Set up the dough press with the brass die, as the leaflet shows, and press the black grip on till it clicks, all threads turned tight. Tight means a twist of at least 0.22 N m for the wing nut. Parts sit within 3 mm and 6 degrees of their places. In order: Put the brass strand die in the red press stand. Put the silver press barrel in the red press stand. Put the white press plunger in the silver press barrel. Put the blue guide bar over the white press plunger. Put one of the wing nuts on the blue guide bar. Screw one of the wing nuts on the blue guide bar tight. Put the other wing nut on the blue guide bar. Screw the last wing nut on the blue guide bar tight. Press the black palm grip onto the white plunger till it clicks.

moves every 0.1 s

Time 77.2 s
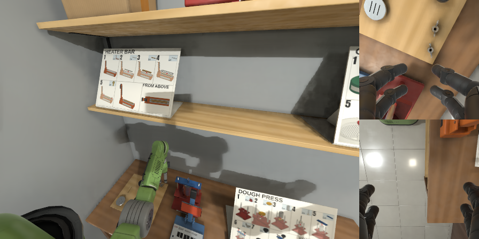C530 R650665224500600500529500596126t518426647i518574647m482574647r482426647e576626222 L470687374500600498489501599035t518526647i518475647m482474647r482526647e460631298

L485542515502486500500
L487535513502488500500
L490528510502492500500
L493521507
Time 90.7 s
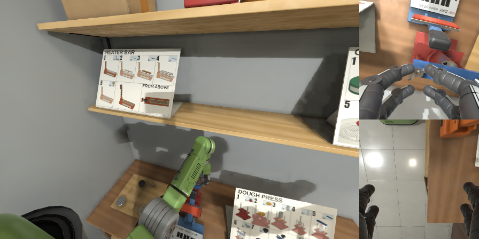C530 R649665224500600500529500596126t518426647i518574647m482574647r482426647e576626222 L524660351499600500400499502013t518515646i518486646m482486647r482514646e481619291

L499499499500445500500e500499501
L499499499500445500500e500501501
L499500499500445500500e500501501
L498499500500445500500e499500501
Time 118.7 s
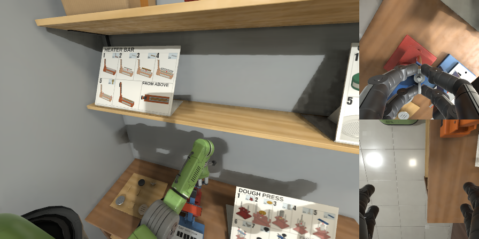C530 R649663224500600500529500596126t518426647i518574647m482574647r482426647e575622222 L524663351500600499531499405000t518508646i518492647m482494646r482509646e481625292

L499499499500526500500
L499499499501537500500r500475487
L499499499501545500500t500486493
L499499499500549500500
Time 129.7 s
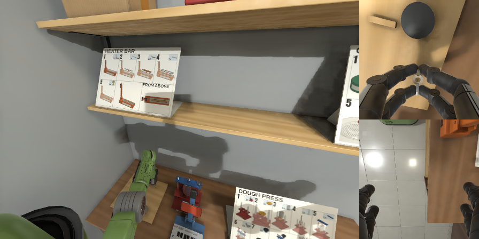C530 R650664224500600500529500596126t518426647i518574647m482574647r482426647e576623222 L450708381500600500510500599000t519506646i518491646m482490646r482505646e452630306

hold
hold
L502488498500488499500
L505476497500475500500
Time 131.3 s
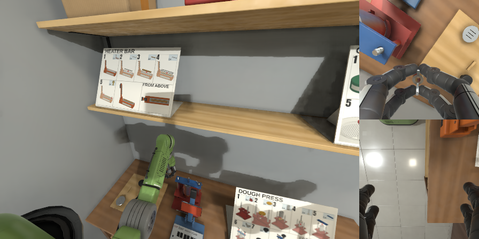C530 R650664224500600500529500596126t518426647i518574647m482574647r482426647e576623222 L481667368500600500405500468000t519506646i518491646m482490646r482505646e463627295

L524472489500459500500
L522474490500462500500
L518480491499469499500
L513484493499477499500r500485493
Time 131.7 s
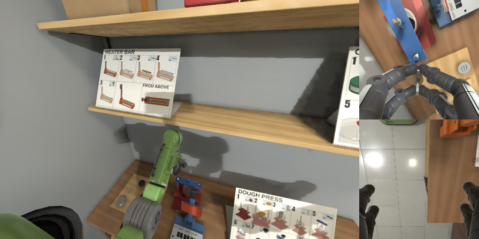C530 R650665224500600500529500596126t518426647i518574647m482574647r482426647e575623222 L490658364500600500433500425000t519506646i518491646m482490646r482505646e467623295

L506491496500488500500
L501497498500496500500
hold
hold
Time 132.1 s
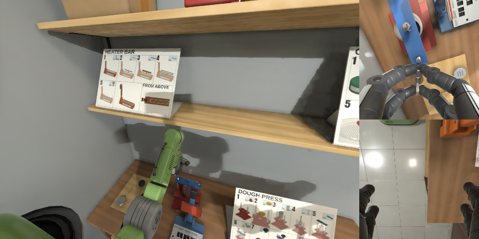C530 R650665224500600500529500596126t518426647i518574647m482574647r482426647e575623222 L491657363500600500439500421000t519506646i518491646m482490646r482505647e468622295

L499499500
hold
L501501497
L505504494e501502496
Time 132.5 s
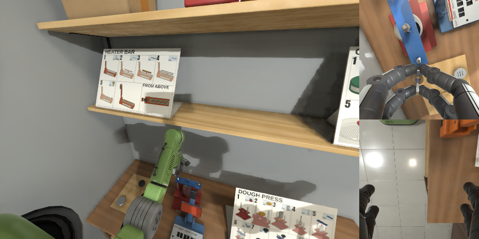C530 R650665224500600500529500596126t518426647i518574647m482574647r482426647e575623222 L492657362500600500439500421000t519506646i518491646m482490646r482505647e468622295

L507506492e502502495
L507506493e502502496
L505506494e501503497
L503504496e501502498
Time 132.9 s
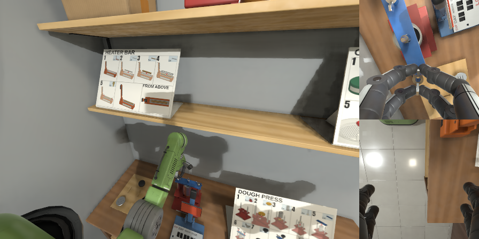C530 R650665224500600500529500596126t518426647i518574647m482574647r482426647e575624222 L495660360500600500439500421000t519506646i518491646m482490646r482505647e469624293

L501503498e500501499
Re500501500 L499503499e500498499
L498504499e499500500
L498504499e499501500
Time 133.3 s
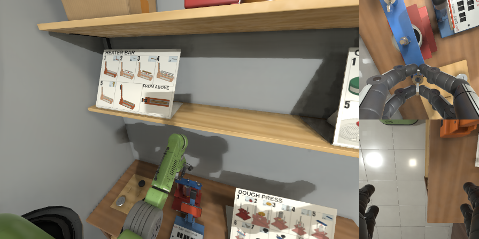C530 R650666224500600500529500596126t518426647i518574647m482574647r482426647e575624222 L495662360500600500439500421000t519506646i518491646m482490646r482505647e469624292

L499505499e500502500
L499506499e500502500
L499507499e499502500
Re500501500 L499505500e499499499
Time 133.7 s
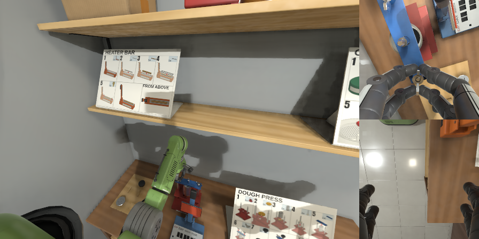C530 R650666224500600500529500596126t518426647i518574647m482574647r482426647e575624222 L495665360500600500439500421000t519506646i518491646m482491646r482505647e468625291

L499503500e500499500
Le500501500
hold
hold
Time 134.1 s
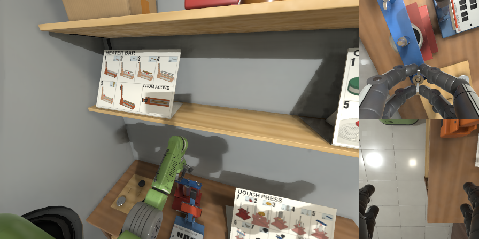C530 R650666224500600500529500596126t518426647i518574647m482574647r482426647e576625223 L495665360500600500439500421000t519506646i518491646m482491646r482506647e469624292

L498501499500513500500t500485492i500522488m500521489r500479488
L498501499500527500500t500484491i500523487m500522488r500477487
L498500500500541500500i500524487
L498500500500551500500
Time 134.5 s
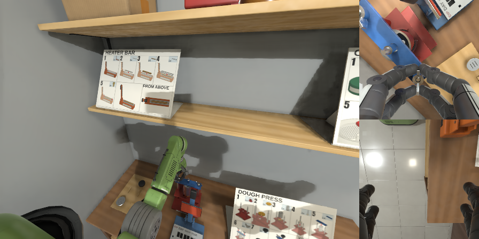C530 R650666224500600500529500596126t518426647i518574647m482574647r482426647e576624222 L495665360500600500410500457000t519506646i518492646m482491646r482505646e468623291

L498500500500555500500
L498500500500556500500
L499500500500556500500
L499500500500556500500
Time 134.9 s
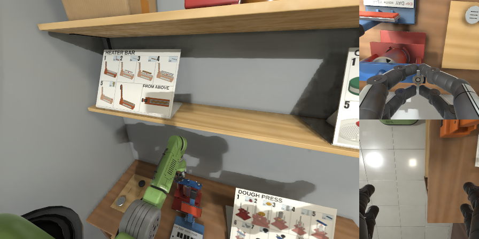C530 R650666224500600500529500596126t518426647i518574647m482574647r482426647e576624222 L495665360500600500404500528000t519505646i518492646m482491646r482505646e468619290

L499500500501556500500e500497500
L499500500501556500500
L500500500500556500500e501499501
L500500500500556500500e501501502
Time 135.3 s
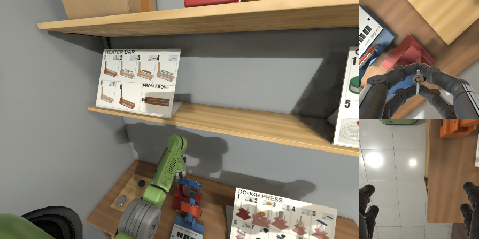C530 R650665224500600500529500596126t518426647i518574647m482574647r482426647e576624222 L495665361500600500457500590000t519505646i518492646m482491646r482505646e468616290

L500500500500556500500
L500500500500556500500e501499501
L500500500500556500500e501502501
L500500499500556499500
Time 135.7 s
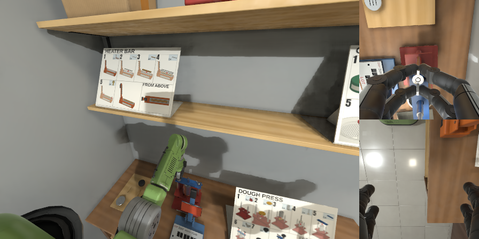C530 R650664224500600500529500596126t518426647i518574647m482574647r482426647e576623222 L495664361500600500548500588000t519505646i518491646m482491646r482505646e468615290

L500500499500556499500
L500500499500556500500
L500500498500556500500
L500500498500556500500
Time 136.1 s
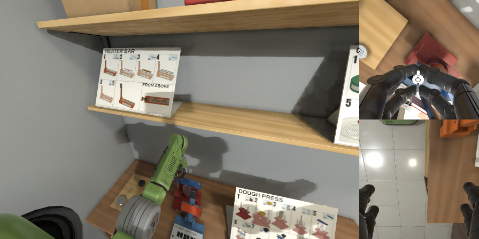C530 R650664224500600500529500596126t518426647i518574647m482574647r482426647e576623222 L496664361500600500597500522000t519505646i518491646m482491646r482505646e468612290

L500500498500556500500
L500500498500556499500
L499500498500556499500
L499500498500554500500
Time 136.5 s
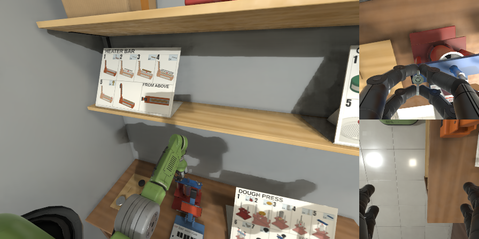C530 R650664224500600500529500596126t518426647i518574647m482574647r482426647e576623222 L496664360500600500582500443000t519505646i518491646m482491646r482505646e468609289

L499500498500545500500
L499501499500532500500
L499501499500516500500
L499500499500505500500
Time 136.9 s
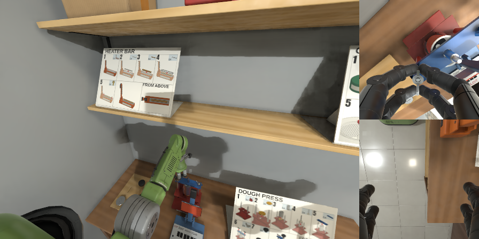C530 R650664224500600500529500596126t518426647i518574647m482574647r482426647e576623222 L496664360500600500554500416000t519505646i518491646m482491646r482505646e468609289

hold
hold
Lt500488494i500518491m500517492r500482491
L499498499500499500500t500496498i500507497m500506497r500494497
L499491499500495500500t500501500i500499500m500499500r500501500
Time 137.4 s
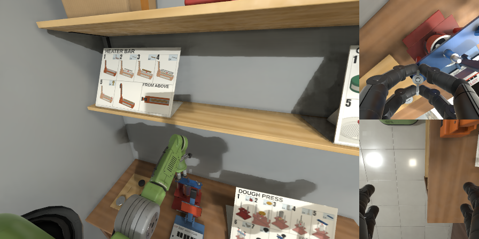C530 R650664224500600500529500596126t518426647i518574647m482574647r482426647e576623222 L496664360500600500554500416000t519506646i518491646m482490646r482505647e468609289

L499484499500488500500t500501500i500499500m500499500
L499483500500472500500t500501500i500499500m500499500r500502500
L499490499500457500500t500502500i500498500r500503500
L499497499500449500500t500506500i500495500m500495500r500508500
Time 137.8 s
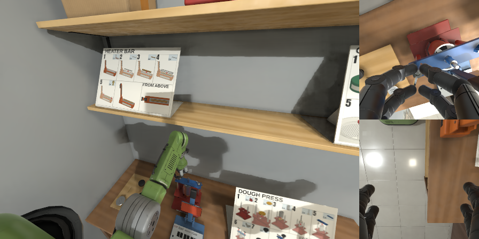C530 R650664224500600500529500596126t518426647i518574647m482574647r482426647e576623222 L496659360500600500582500443002t519508646i518489646m482489646r482507647e468609290

L498499500500446500500t500506500i500496500m500497500
L498500500500445500500
L499500500500445500500t500502500
L499500499500445500500
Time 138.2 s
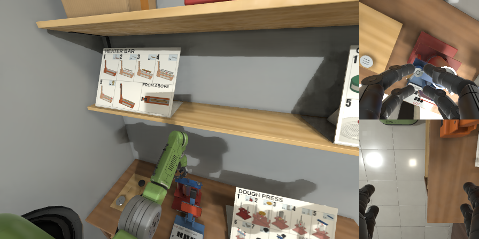C530 R650664224500600500529500596126t518426647i518574647m482574647r482426647e576623222 L496659360500600500598500521012t519514646i518486646m482486646r482514647e468614291

L499499499500446500500
L498500499500446500500
L498499499500446500500e501503501
L499499499500445500500e500498500
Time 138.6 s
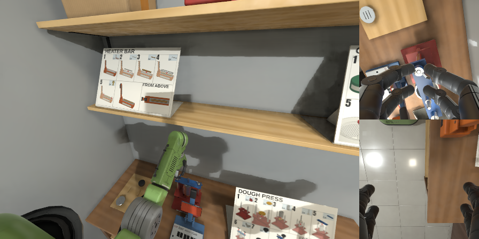C530 R650665224500600500529500596126t518426647i518574647m482574647r482426647e576624222 L496659360500600500551500586012t519514646i518486646m482486646r482514647e469618291

L499499500500445500500e500498500
L499501499500445500500e500500500
L499500499500445500500
L499500499500445500500e500503502
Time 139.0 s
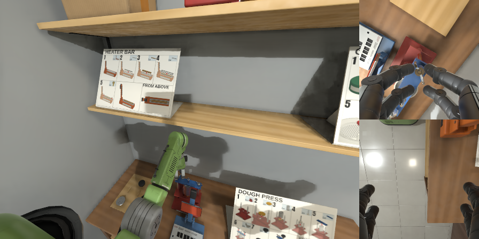C530 R650665224500600500529500596126t518426647i518574647m482574647r482426647e576624222 L496659360500600500471500596012t519514646i518486646m482486646r482514647e469619291

L498499500500445500500e500500502
L498499499500446500500e500499501
L499499499500446500500e500499501
L499499499500445499500e500499501
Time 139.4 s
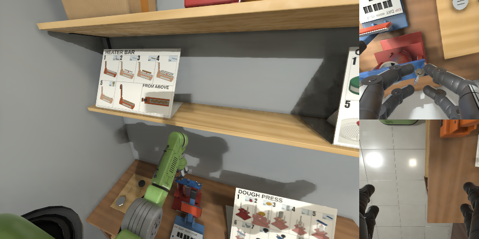C530 R650665224500600500529500596126t518426647i518574647m482574647r482426647e576624222 L496659360500600500410500545012t519514646i518485646m482486646r482514647e469619291

L499500500500445499500e500500501
L498500500500445500500e500501502
L498500499500445500500e500500501
L499499499500445500500e500500501
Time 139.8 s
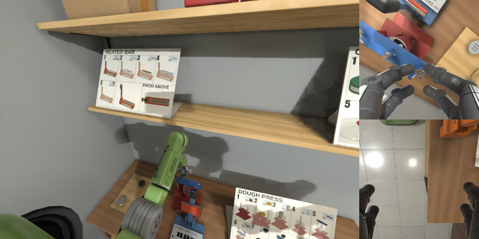C530 R650665224500600500529500596126t518426647i518574647m482574647r482426647e576624222 L496659360500600500403500474012t519514646i518485646m482486646r482514647e469619291

L499499499500445500500e500500502
L499500499500445500500e500500501
L499499499500445500500e500499501
L499499499500445500500e500499501
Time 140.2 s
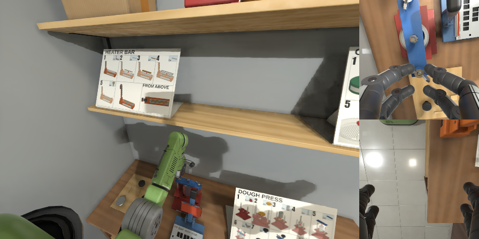C530 R650665224500600500529500596126t518426647i518574647m482574647r482426647e576624222 L496659360500600500463500407012t519514646i518485646m482486646r482514647e469619292

L498500500501446500500
L498502500501449500500e500508501
L498505499500454500500
L499511499500467499500
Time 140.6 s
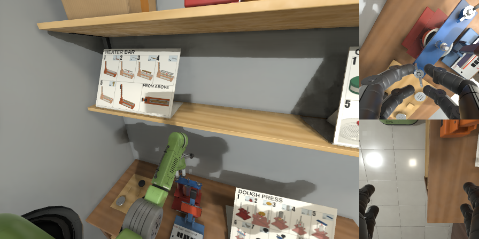C530 R650665224500600500529500596126t518426647i518574647m482574647r482426647e576624222 L496660360499600500530500405012t519514646i518485646m482486646r482514647e469622292

L499516499500480500500
L499512499500491500500
hold
hold
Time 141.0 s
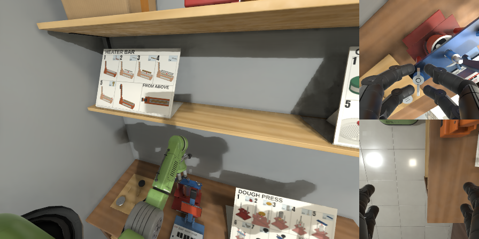C530 R650665224500600500529500596126t518426647i518574647m482574647r482426647e576624222 L496665360500600500554500416012t519514646i518485646m482486646r482514647e469626292

hold
hold
hold
L498499500
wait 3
Lt500496500i500505500m500504500r500495500
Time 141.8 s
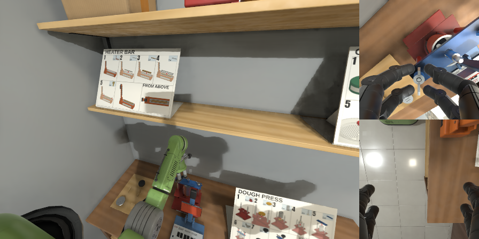C530 R650665224500600500529500596126t518426647i518574647m482574647r482426647e576624222 L495665360500600500554500416012t519514646i518485646m482486646r482514647e469626292

L498499499500501500500
L498500499500502500500t500496500m500504500r500495500
L499500499t500496500i500505500m500504500r500495500
L499500499500501500500t500496500i500505500m500504500r500495500
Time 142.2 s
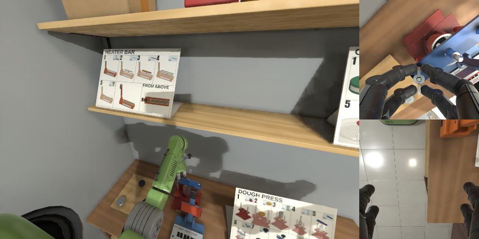C530 R650665224500600500529500596126t518426647i518574647m482574647r482426647e576624222 L495665360500600500552500415003t519509646i518490647m482490646r482509647e469626292

L499499500500504500500t499496500i500500499m500504500r500499500
L499500500500514500500t499500500i500500499m500502500r500500499
L499500499500526500500t500494497i500511495m500508496r500489495
L499500499500539499500t500489494i500521490m500516491r500478489
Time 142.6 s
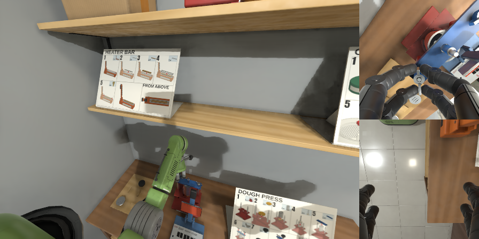C530 R650665224500600500529500596126t518426647i518574647m482574647r482426647e576624222 L495665360499600500533500406001t518507646i518490647m482493646r482510647e469625292

L498500500500550499500t500484492i500527486m500523487r500472485
L498499500500554500500t500485492i500525487r500474486
L499499500501555500500
L499499500500555500500
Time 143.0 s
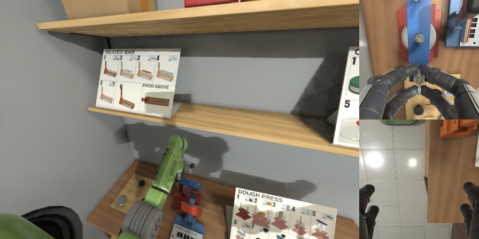C530 R650665224500600500529500596126t518426647i518574647m482574647r482426647e576624222 L495665360500600500467500406000t518507646i518492646m482493646r482508646e468622291

L498499500500555500500i500523488
L499499500500555500500
L499499500500556500500
L499499500500555500500
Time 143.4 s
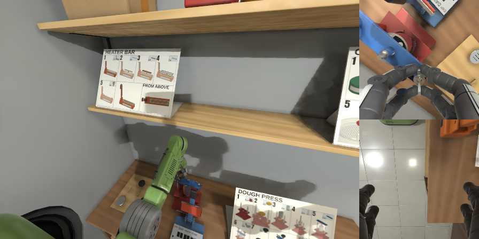C530 R650665224500600500529500596126t518426647i518574647m482574647r482426647e576624222 L495665360500600500404500470000t518506646i518492646m482494646r482508646e468618290

L499499500500555499500
L499499500500555499500e500497500
L499499500501555500500e501501501
L500499500501555500500e501502501
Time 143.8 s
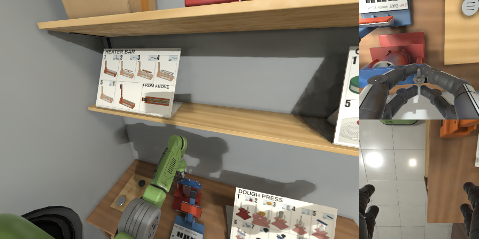C530 R650665224500600500529500596126t518426647i518574647m482574647r482426647e576624222 L495665360500600500413500550000t518506646i518492646m482493646r482508646e468616290

L500499500500555500500
L500499500500555500500
L500499500500555500500
L500499500500555500500
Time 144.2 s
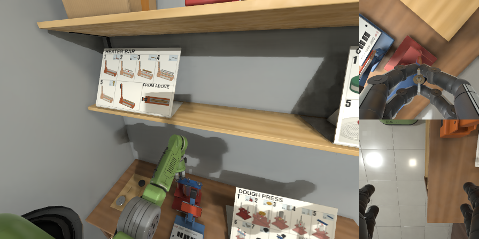C530 R650664224500600500529500596126t518426647i518574647m482574647r482426647e576624222 L495665361500600500478500598000t519506646i518492646m482493646r482507646e468613290

L500499500500555500500
L500499499500555499500
L500499499500555499500
L500499499500555500500
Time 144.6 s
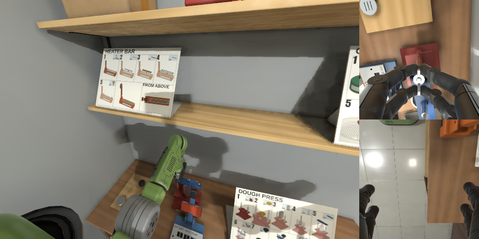C530 R650664224500600500529500596126t518426647i518574647m482574647r482426647e576624222 L495665360500600499557501582000t518506646i518492646m482493646r482507646e468610289

L500499499501556500500
L500499499500556499500
L500499499500555500500
L499499499500555500500
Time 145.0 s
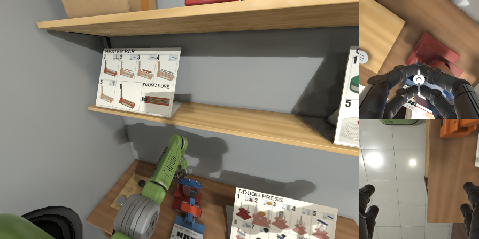C530 R650664224500600500529500596126t518426647i518574647m482574647r482426647e576624222 L496665361500600500599500513000t518506646i518492646m482493646r482507646e468609289

L499499499500555500500
L499499499500555500500
L499499499500553499500
L499499499500545499500
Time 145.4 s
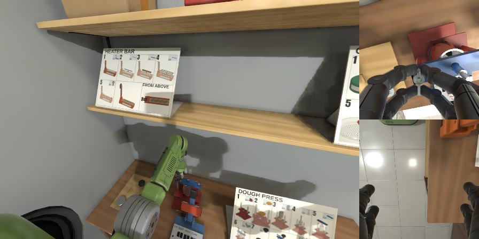C530 R650664224500600500529500596126t518426647i518574647m482574647r482426647e576624222 L495665360500600500577500437000t518506646i518492646m482493646r482507646e467609289

L499499499500534500500
L499499499500518500500
L499499499500506500500
hold
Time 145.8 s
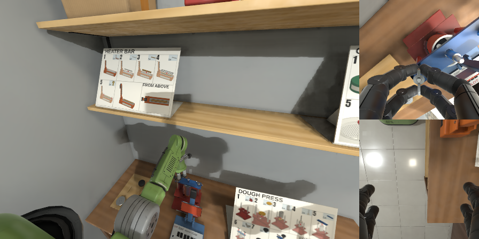C530 R650664224500600500529500596126t518426647i518574647m482574647r482426647e576624222 L495665360500600500554500416000t518506646i518492646m482493646r482507646e467609289

hold
Lt500488494i499518491m499517491r499481490
L499497500500499500500t500496498i500507497m500506497r500493497
L499489499500495500500t500501500i500499500m500499500r500501500
L499482499500488500500t500501500i500499500m500499500r500501500
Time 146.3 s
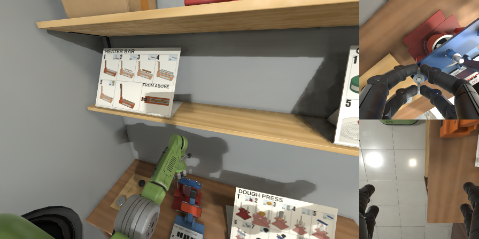C530 R650664223500600500529500596126t518426647i518574647m482574647r482426647e576624222 L495663360500600500556500417001t518508646i518491647m482492646r482508647e468609289

L499483499500472500500t500501500i500498500m500499500r500502500
L498492499500457500500t500503500i500497500m500498500r500504500
L498498499500449500500t500506500i500495500m500495500r500506500
L499500500500446500500m500495500
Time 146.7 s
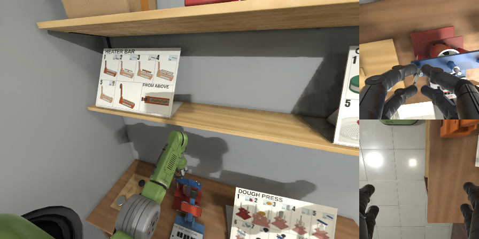C530 R650665224500600500529500596126t518426647i518574647m482574647r482426647e576624222 L495659360500600500592500461006t518511646i518489646m482489646r482511647e468611290

L499500500500445500500i500497500
L499499500500445500500
L499499499500445500500i500499500
L499500499500445500500
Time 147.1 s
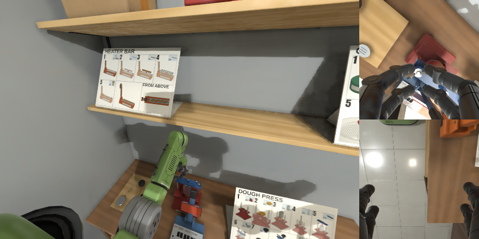C530 R650664224500600500529500596126t518426647i518574647m482574647r482426647e576624222 L495659360500600500591500541012t518514646i518486646m482486646r482514647e468615291

L498500499500445500500
L498500499500445500500e501505501
L499499499500445500500e500499500
L499499499500445500500
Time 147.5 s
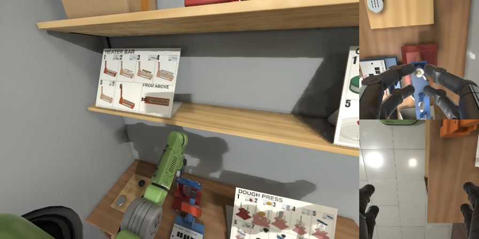C530 R650665224500600500529500596126t518426647i518574647m482574647r482426647e576624222 L495659360500600500541500591012t518514646i518485646m482486646r482514647e468618291

L499500499500445500500e500502502
L499500500500445500500e500499501
L499499499500445500500e500499501
L498500499500445500500e500501501
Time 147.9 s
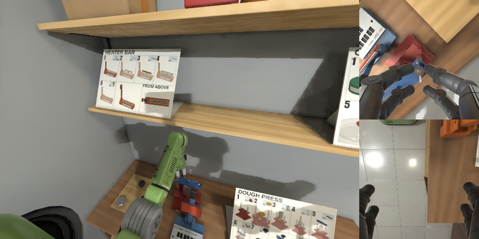C530 R650666224500600500529500596126t518426647i518574647m482574647r482426647e576624222 L495660360500600500460500592012t518514646i518485646m482486646r482514647e469619292

L499500500500445500500e500500501
L499499500500445500500e500500501
L499499499500445500500e500499501
L499499499500444500500e500500501
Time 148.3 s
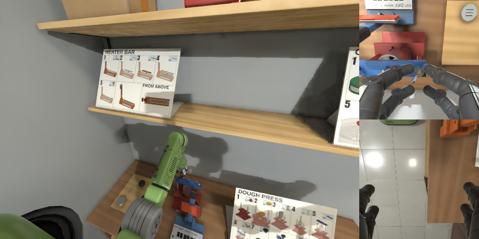C530 R650665224500600500529500596126t518426647i518574647m482574647r482426647e576624222 L495660360500600500403500523012t518514646i518485646m482486646r482514647e469619292

L499499499500445500500e500500500
L498500499500445500500e500501500
L499500499500445500500e500500500
L499500499500445500500e500500500
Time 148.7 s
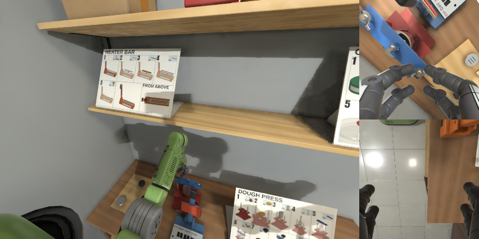C530 R650665224500600500529500596126t518426647i518574647m482574647r482426647e576624222 L495660360500600500418499443012t518514646i518485646m482486646r482514647e469619292

L499499500501445500500e500500501
L498499500501444500500e500500500
L499499499500445499500e500500501
L499500499500446499500
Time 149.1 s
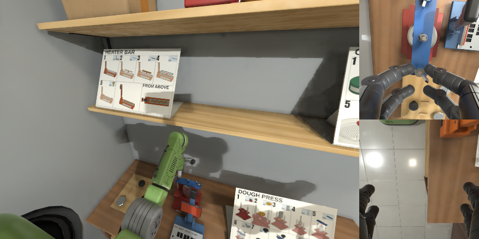C530 R650665224500600500529500596126t518426647i518574647m482574647r482426647e576624222 L495660360500600500486500401012t518514646i518485646m482486646r482514647e469619292

L498502499500448500500e501508502
L498505500500454500500
L499511499500467500500
L499516499500480500500
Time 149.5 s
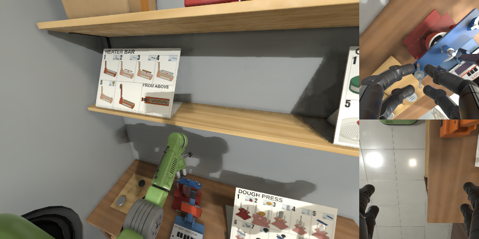C530 R650665224500600500529500596126t518426647i518574647m482574647r482426647e576624222 L495661361500600500546500411012t518514646i518485646m482486646r482514647e469623292

L499512499501491500500
hold
L499499499500500500500
hold
